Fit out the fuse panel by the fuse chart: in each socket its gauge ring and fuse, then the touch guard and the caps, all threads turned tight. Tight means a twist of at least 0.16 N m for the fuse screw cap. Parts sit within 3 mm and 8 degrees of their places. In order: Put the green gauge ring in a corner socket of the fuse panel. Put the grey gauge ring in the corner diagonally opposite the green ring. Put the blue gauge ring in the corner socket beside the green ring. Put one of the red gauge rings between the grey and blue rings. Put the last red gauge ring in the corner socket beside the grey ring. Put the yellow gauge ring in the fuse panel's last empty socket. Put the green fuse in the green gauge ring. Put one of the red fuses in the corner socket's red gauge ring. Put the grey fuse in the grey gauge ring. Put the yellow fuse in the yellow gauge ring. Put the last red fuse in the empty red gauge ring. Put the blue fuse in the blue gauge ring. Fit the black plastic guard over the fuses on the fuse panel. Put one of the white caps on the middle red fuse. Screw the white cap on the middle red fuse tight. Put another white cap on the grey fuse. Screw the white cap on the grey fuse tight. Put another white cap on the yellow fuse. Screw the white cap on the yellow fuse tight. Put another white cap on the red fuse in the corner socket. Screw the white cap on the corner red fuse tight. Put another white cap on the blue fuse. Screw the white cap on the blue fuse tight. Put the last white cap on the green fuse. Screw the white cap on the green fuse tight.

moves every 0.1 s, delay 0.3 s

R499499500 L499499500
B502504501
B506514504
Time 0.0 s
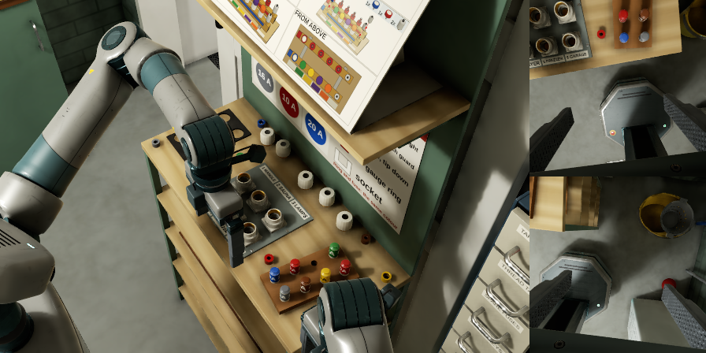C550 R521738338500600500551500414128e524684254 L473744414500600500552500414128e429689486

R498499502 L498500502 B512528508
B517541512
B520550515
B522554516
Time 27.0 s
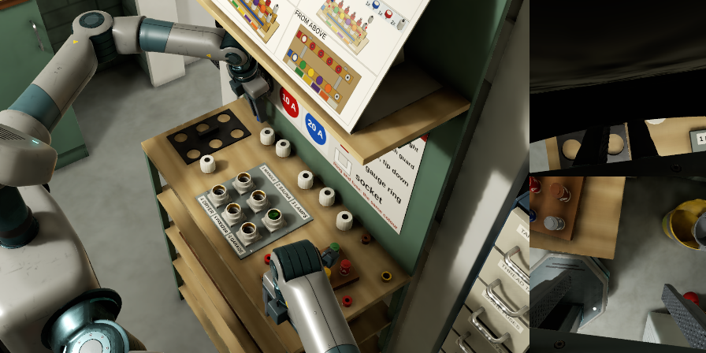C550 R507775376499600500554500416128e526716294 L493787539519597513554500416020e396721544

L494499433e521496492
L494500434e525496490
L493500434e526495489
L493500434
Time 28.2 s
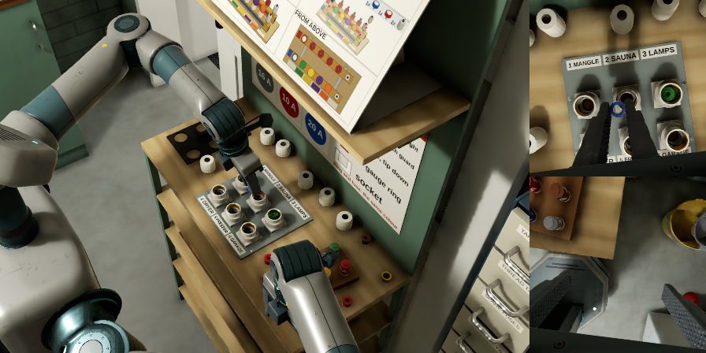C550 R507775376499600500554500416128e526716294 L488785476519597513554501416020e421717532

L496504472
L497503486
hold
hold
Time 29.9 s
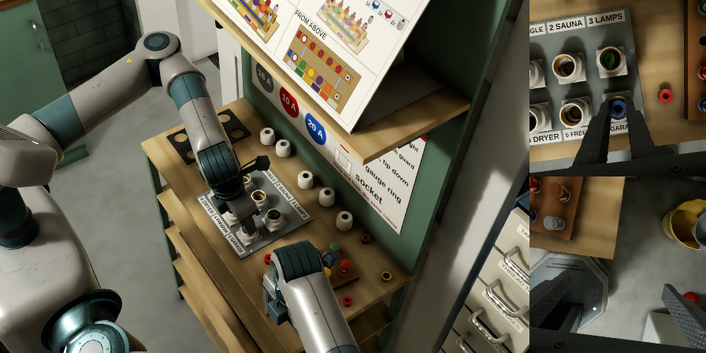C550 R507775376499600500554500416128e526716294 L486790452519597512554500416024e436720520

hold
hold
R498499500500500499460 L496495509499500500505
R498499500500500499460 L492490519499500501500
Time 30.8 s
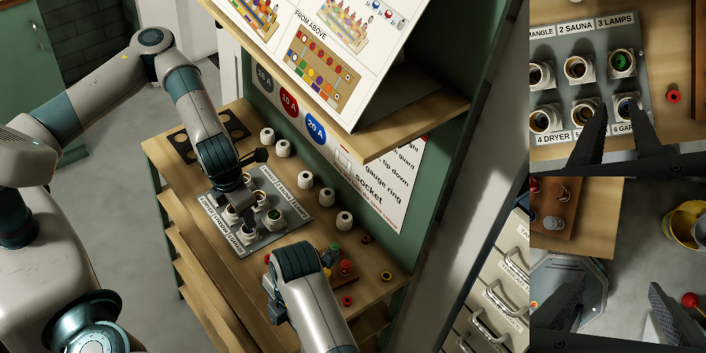C550 R507775376500600500554500416077e526715294 L484788458518598511554500416029e431718525

R516503517 L476499567497500505500
R529506530 L476499567497500504500
R538508540 L476500567497500504500
R544510546e518501542 L476500568498500505500e449501516
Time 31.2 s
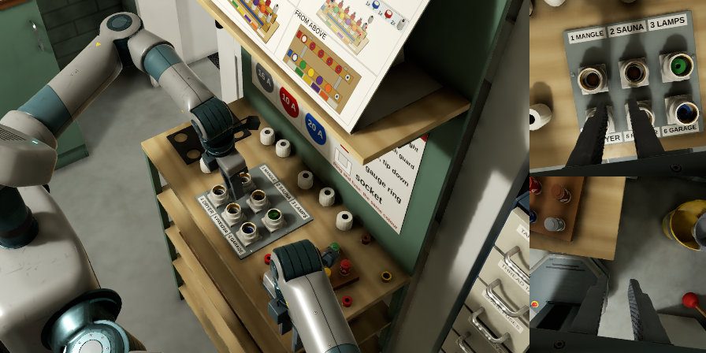C550 R508776378500600500554500416030e527716296 L476787483512599507554500416029e406719540

R546510548 L476500567498500505500
R546511547 L476499567498500505500
R544513545 L476499565498500504500
R537519538 L478502562498500504500
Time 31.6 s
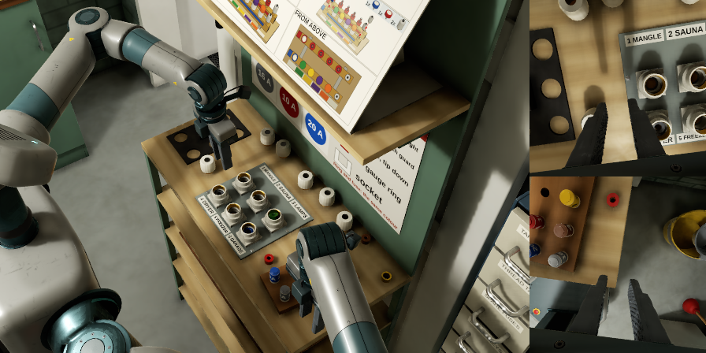C550 R522779391499600499554500416030e533717309 L468787506506600503553499415029e388720547

R528523529 L480505555
R517523517 L485508539
R508518508 L491509523
R503511502e501504503 L496506509
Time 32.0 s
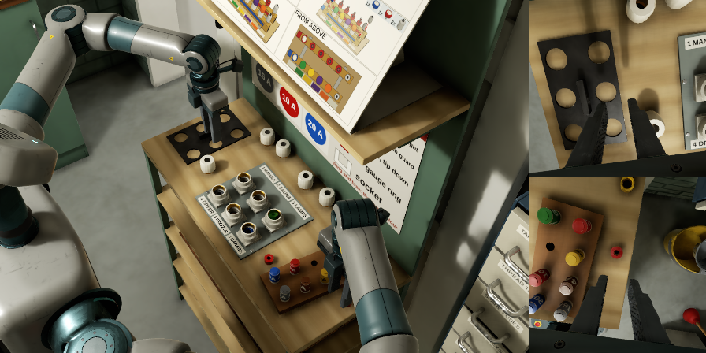C550 R536784406499600499554500416030e537720322 L460787528501600500553499415029e376722549

R500504500501500499500e500498500
Re500498501 L499500500e502499500
Le504498500
hold
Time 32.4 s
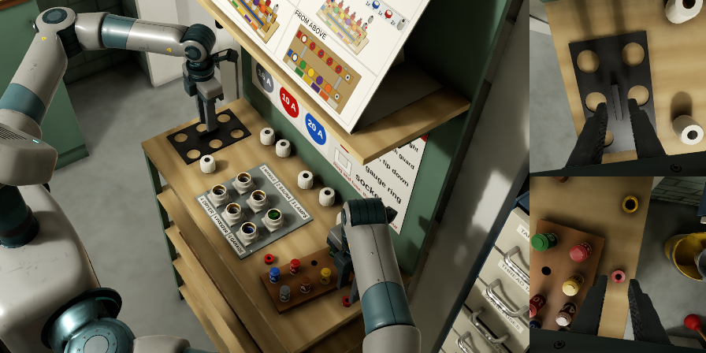C550 R539790409499600499554500416030e537722324 L457790537500600500553499415029e373724549

hold
hold
R500499499
L500499498
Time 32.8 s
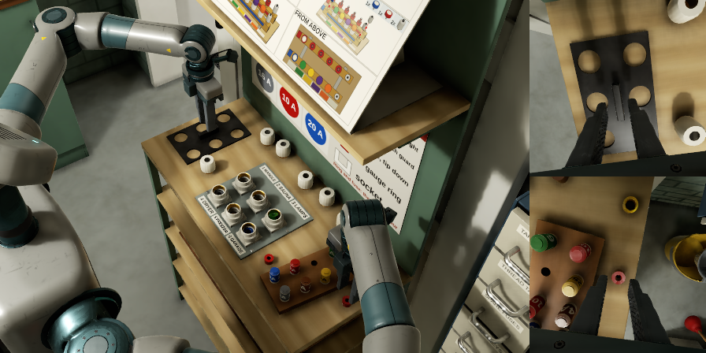C550 R539790409500600500554500416030e537721324 L457790537501600500553500415029e373723549

R500500498
hold
hold
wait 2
R499510500
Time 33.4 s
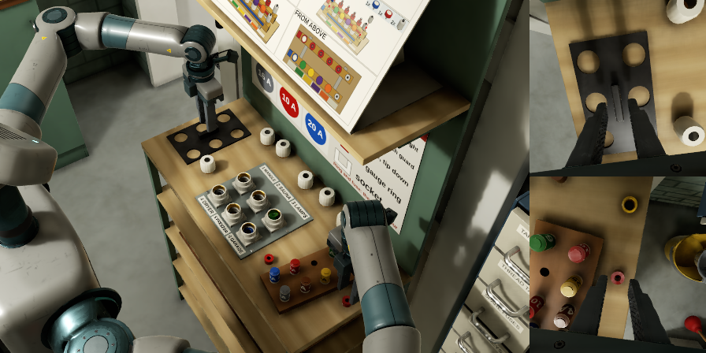C550 R540791409500600500554500416030e537721323 L458790536501600500553500415029e373723549

R499520500
R499525500
R500520499
R500511499
hold
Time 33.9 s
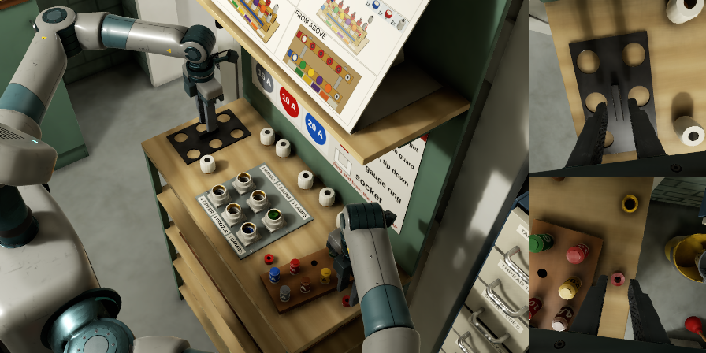C550 R540793409500600500554500416030e537723324 L457790536501600500553500415029e373723549

hold
hold
hold
R499499500500500500470
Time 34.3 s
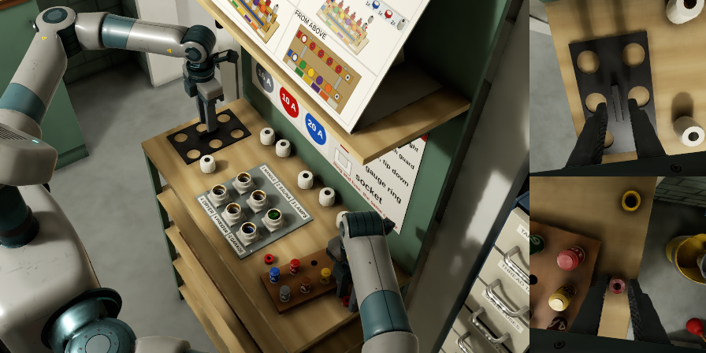C550 R540799409500600500554500416030e537725324 L458790536501600500553500415029e373723549

hold
hold
hold
R499495499
R499487499
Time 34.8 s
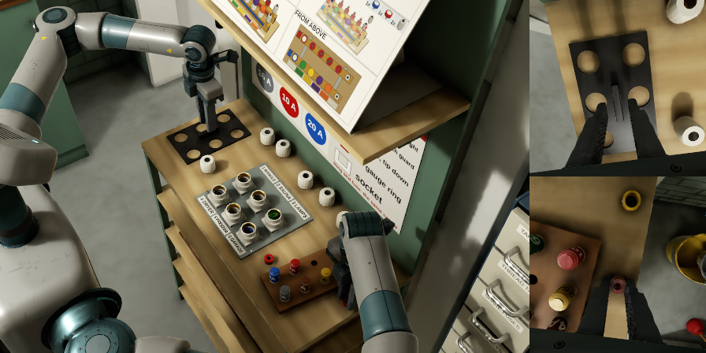C550 R540799409500600500554500416021e537725324 L458790536501600500553500415029e373723549

R498475501
R496464503
R489460509
R480462517e502479520
R470471526
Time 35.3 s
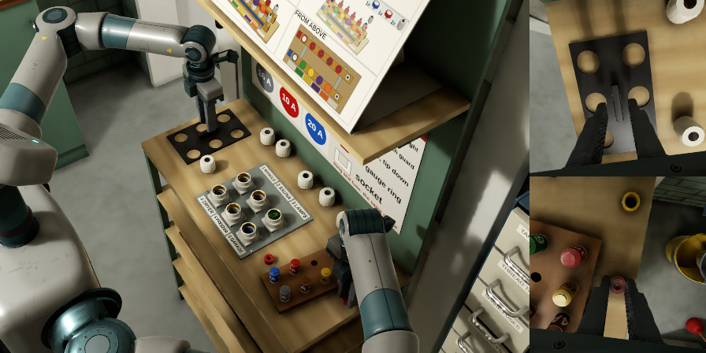C550 R539794409500600500554500416021e537722324 L458790536500600500553500415029e373723549

R460482535
R454491540500500500500
R451497543
R451499543
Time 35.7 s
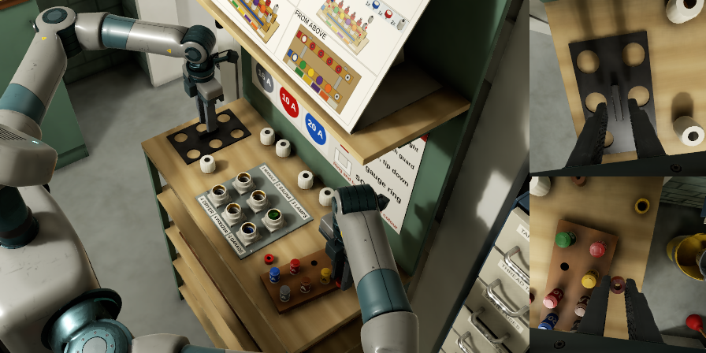C550 R533782416500600500554500416021e538716332 L458790536500600500553500415029e373723549

R450499543e497494558
R450499543
R450499544
R450499543
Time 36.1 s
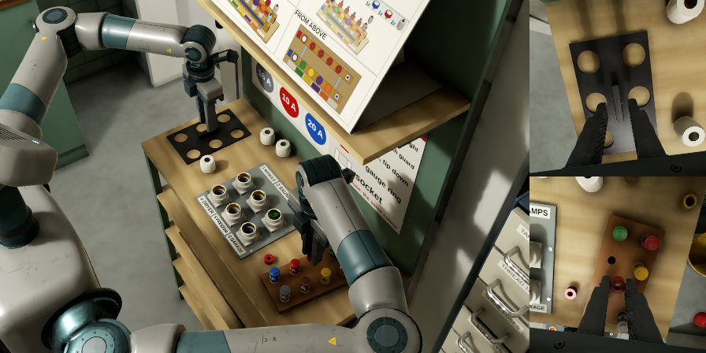C550 R516781430500600499554499416021e539715351 L458790537500600500553500415029e373723549

R451499543
R451499543
R451500543e479498560
R453503541e478498555
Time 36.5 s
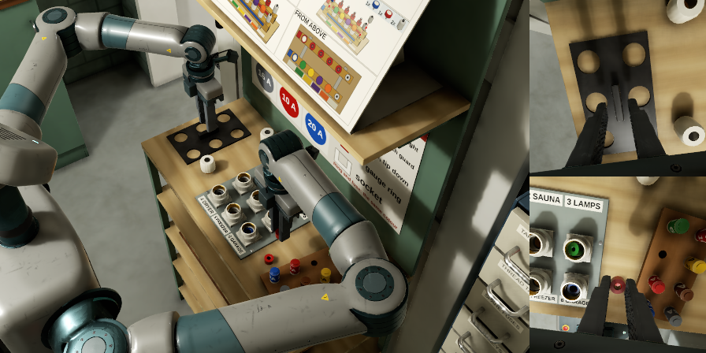C550 R501781444500600499554499416021e536713367 L457790537501600500553500415029e373723549

R458508536
R468512527
R481513516
R491510506
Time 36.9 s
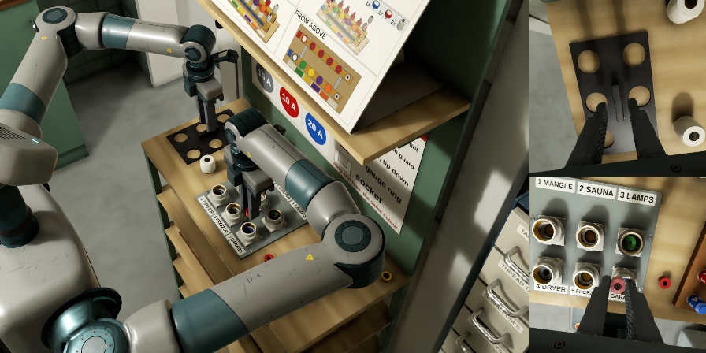C550 R485781459500600499554499416021e530712387 L457790537501600500553500415029e373723549

R497506501
hold
hold
hold
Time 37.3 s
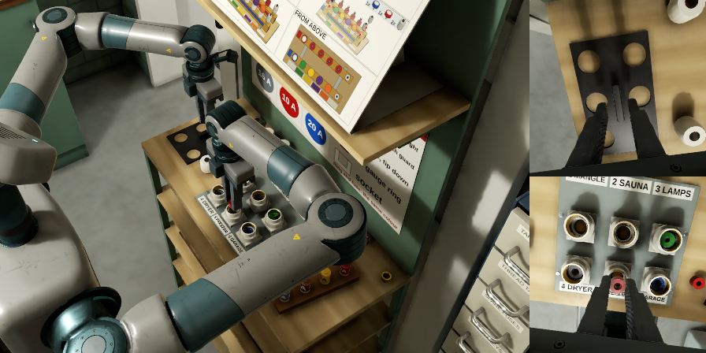C550 R476786467500600500554500416021e525714397 L457791537501600500553500415029e373723549

hold
R500504498
R500509498
R500511498
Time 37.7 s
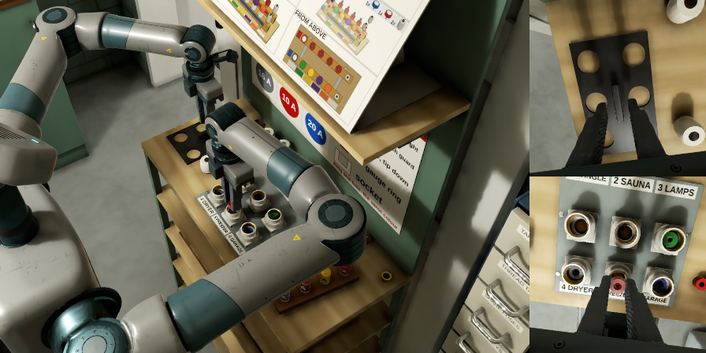C550 R476786467500600500554500416021e525715397 L457791537501600500553500415029e373723549

R500509498
hold
hold
hold
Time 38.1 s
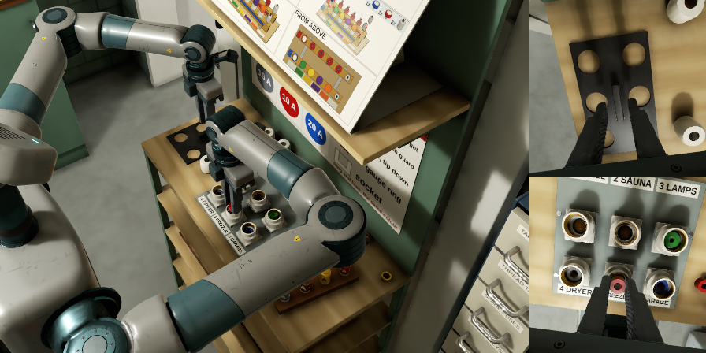C550 R476789467500600500554500416021e525716397 L457791537501600500553500415029e373723549

hold
hold
R499499499500500500510
R499499499500500500503
hold
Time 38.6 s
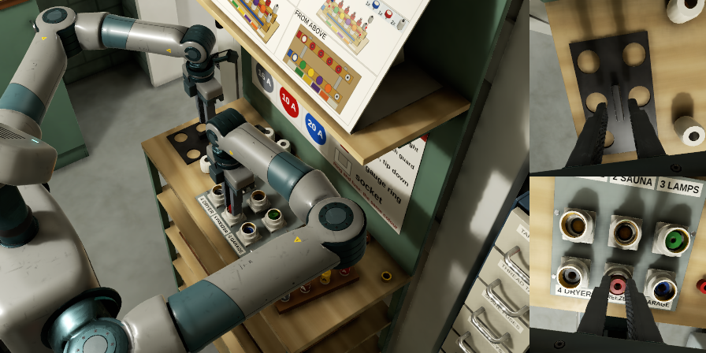C550 R476790467500600500554500416021e525717397 L457791537501600500553500415029e373723549

hold
hold
hold
R502491496500500500504
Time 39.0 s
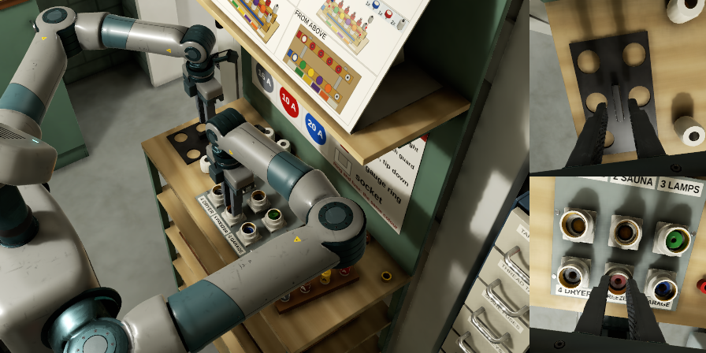C550 R476790467500600500554500416024e525717398 L457791537501600500553500415029e373723549

R505484491
R514479478
R524480464
R533486451
R537493445
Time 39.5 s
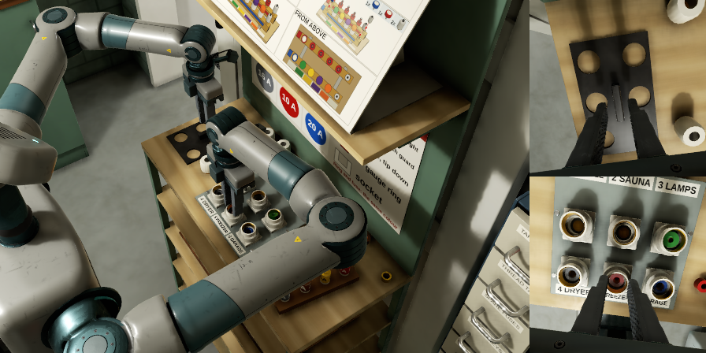C550 R477788466500600500554500416028e526716396 L457791537501600500553500415029e373723549

R536498445500500500500e520500439
R533500450
R525501462
R517502474
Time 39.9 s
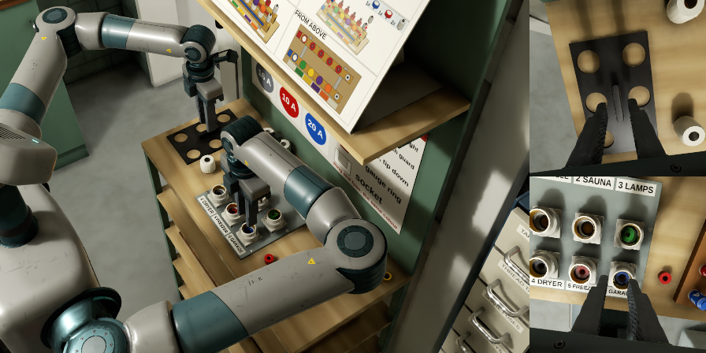C550 R488783449500600500554500416028e534714375 L458790536501600500553500415029e373723549

R509502486
R504501493
hold
hold
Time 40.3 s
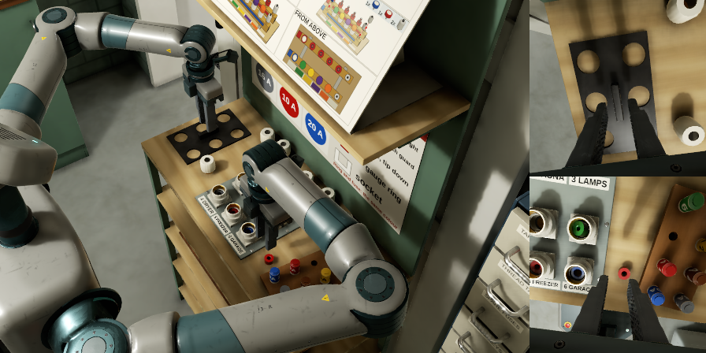C550 R497784437500600501554501416028e537714362 L457790536501600500553500415029e373723549

hold
R499508499
R499516499
R499523499
R500524499
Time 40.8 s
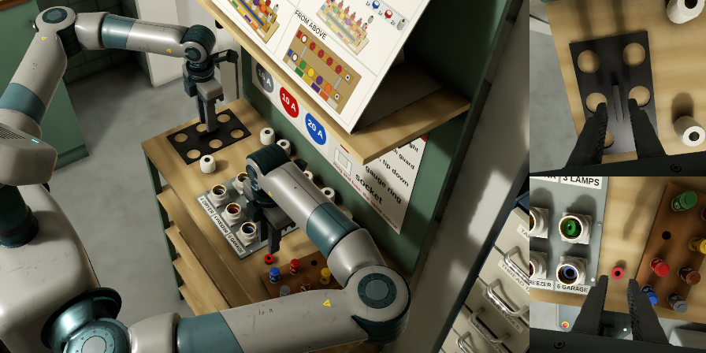C550 R497784436500600500554500416028e537715362 L457791537501600500553500415029e373723549

R500524499
R499524499
R499520499
R499515499
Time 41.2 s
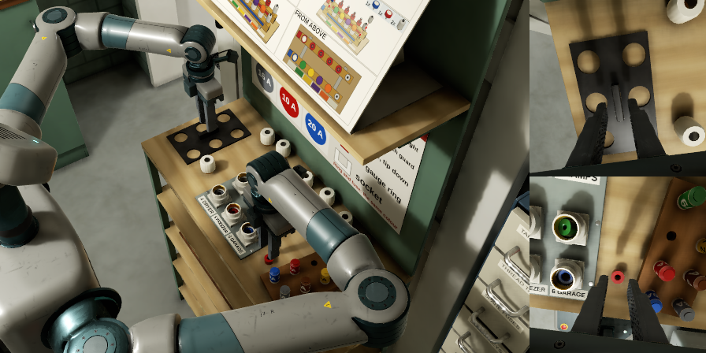C550 R497792436500600500554500416028e538720362 L458791537501600500553500415029e373723549

R500508499
hold
hold
hold
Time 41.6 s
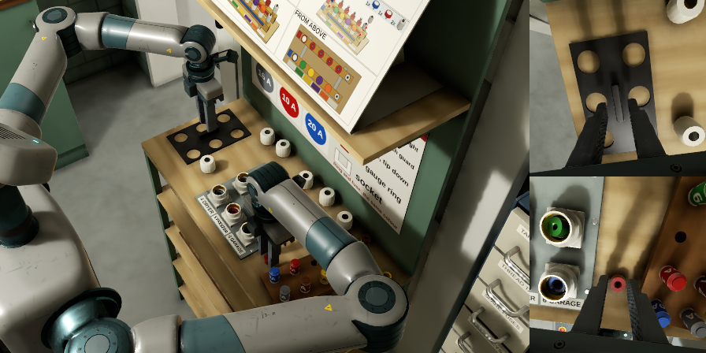C550 R497798436500600500554500416028e538724362 L458791537501600500553500415029e373723549

R499499499500500500472
hold
hold
R500499499
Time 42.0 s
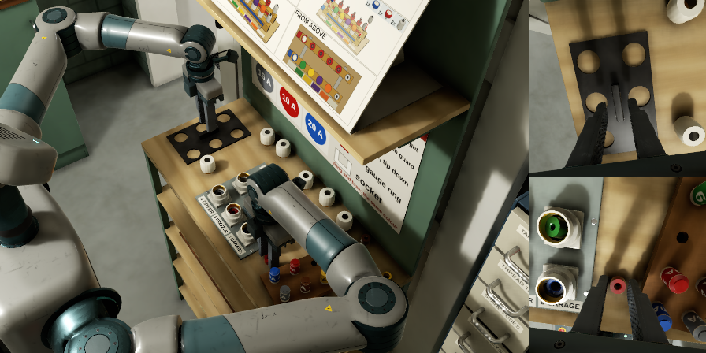C550 R497799436500600500554500416020e538724362 L457790537501600500553500415029e373723549

R500498499
R500491499
R500483500e500488499
R498472504e498480505
R496466511
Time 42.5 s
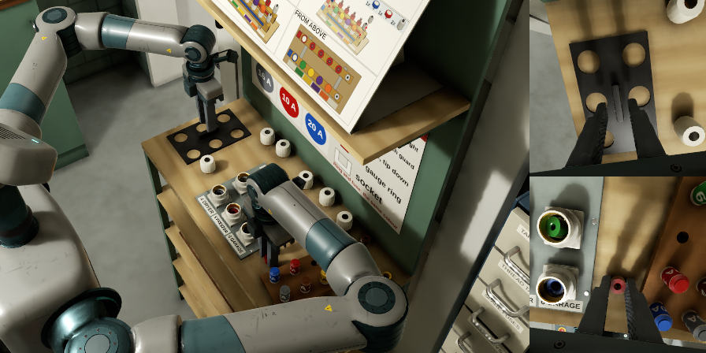C550 R497799436500600500554500416021e538724362 L457791537501600500553500415029e373723549

R492467525
R488475539
R485485551
R483493557
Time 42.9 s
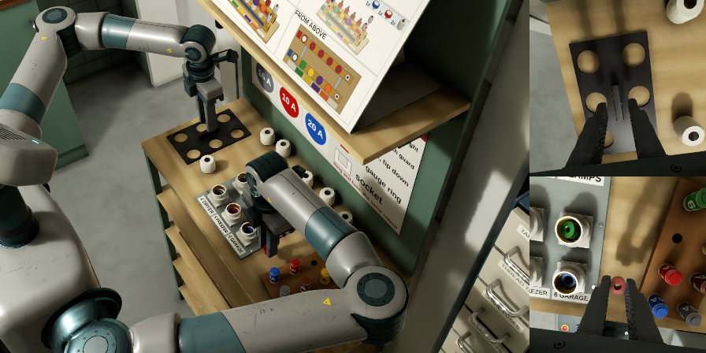C550 R497790439500600500554500416021e537718364 L457790536501600500553500415029e373723549

R483498559
R482499559
R483499559
R483499558e472500551
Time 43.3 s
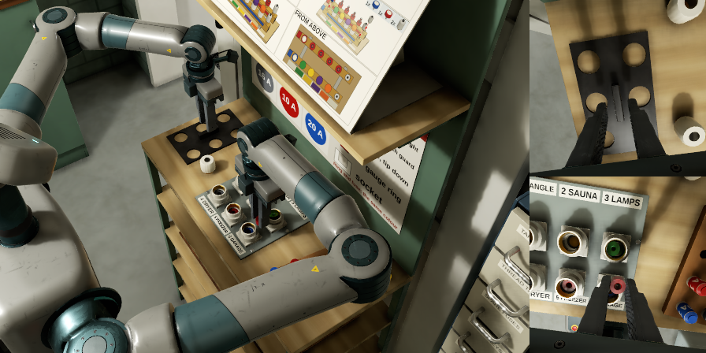C550 R491785459500600499554499416021e531715385 L457791537501600500553500415029e373723549

R484500556
R485501551
R489503538
R493504525
